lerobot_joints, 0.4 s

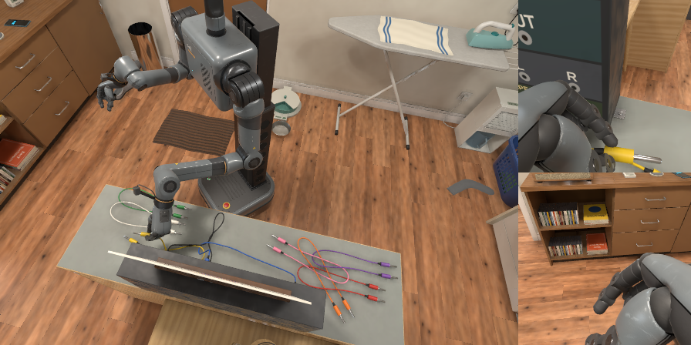R joints -6 21 -19 135 -14 -96 104, 484 -255 169, 46 30 -83, 32 -93 -16, 11, tips 17 27 124, 25 65 125, 6 44 75, -13 40 67. L joints -1 13 -5 111 -15 -78 99, 559 349 95, 51 -23 -83, -21 -97 14, 0, tips 12 -37 122, 24 -57 125, 6 -45 64, -14 -43 57. Torso joints 714. Base. Camera 456 823 1076, -32 -41 -85, -83 56 5
{"right_j1.pos": -6.1, "right_j2.pos": 20.9, "right_j3.pos": -19.4, "right_j4.pos": 134.5, "right_j5.pos": -14.4, "right_j6.pos": -96.0, "right_j7.pos": 104.1, "right_grip.pos": 12, "right_thumb_x.pos": 17.1, "right_thumb_y.pos": 26.8, "right_thumb_z.pos": 123.7, "right_index_x.pos": 25.2, "right_index_y.pos": 65.4, "right_index_z.pos": 124.8, "right_middle_x.pos": 5.6, "right_middle_y.pos": 43.9, "right_middle_z.pos": 74.6, "right_ring_x.pos": -13.1, "right_ring_y.pos": 40.2, "right_ring_z.pos": 66.7, "left_j1.pos": -0.9, "left_j2.pos": 13.4, "left_j3.pos": -4.9, "left_j4.pos": 110.5, "left_j5.pos": -15.4, "left_j6.pos": -77.7, "left_j7.pos": 98.7, "left_grip.pos": 0, "left_thumb_x.pos": 11.9, "left_thumb_y.pos": -37.2, "left_thumb_z.pos": 122.4, "left_index_x.pos": 24.4, "left_index_y.pos": -56.9, "left_index_z.pos": 124.5, "left_middle_x.pos": 5.6, "left_middle_y.pos": -45.1, "left_middle_z.pos": 64.0, "left_ring_x.pos": -13.6, "left_ring_y.pos": -43.0, "left_ring_z.pos": 56.8, "t1.pos": 713.7, "forward.pos": 0.0, "left.pos": 0.0, "turn_left.pos": 0.0}

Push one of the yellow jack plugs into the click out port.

{"right_j1.pos": -6.1, "right_j2.pos": 20.9, "right_j3.pos": -19.5, "right_j4.pos": 134.6, "right_j5.pos": -14.5, "right_j6.pos": -95.9, "right_j7.pos": 104.2, "right_grip.pos": 12, "right_thumb_x.pos": 17.0, "right_thumb_y.pos": 26.5, "right_thumb_z.pos": 123.8, "right_index_x.pos": 25.4, "right_index_y.pos": 65.3, "right_index_z.pos": 124.8, "right_middle_x.pos": 5.6, "right_middle_y.pos": 43.8, "right_middle_z.pos": 74.1, "right_ring_x.pos": -13.2, "right_ring_y.pos": 40.0, "right_ring_z.pos": 66.6, "left_j1.pos": -5.2, "left_j2.pos": 13.2, "left_j3.pos": -7.3, "left_j4.pos": 117.5, "left_j5.pos": -23.9, "left_j6.pos": -89.9, "left_j7.pos": 113.6, "left_grip.pos": 0, "left_thumb_x.pos": 18.2, "left_thumb_y.pos": -55.1, "left_thumb_z.pos": 116.8, "left_index_x.pos": 22.5, "left_index_y.pos": -40.3, "left_index_z.pos": 117.4, "left_middle_x.pos": 5.6, "left_middle_y.pos": -45.1, "left_middle_z.pos": 63.0, "left_ring_x.pos": -13.5, "left_ring_y.pos": -42.5, "left_ring_z.pos": 57.2, "t1.pos": 714.1, "forward.pos": -0.1, "left.pos": 0.0, "turn_left.pos": 0.0}
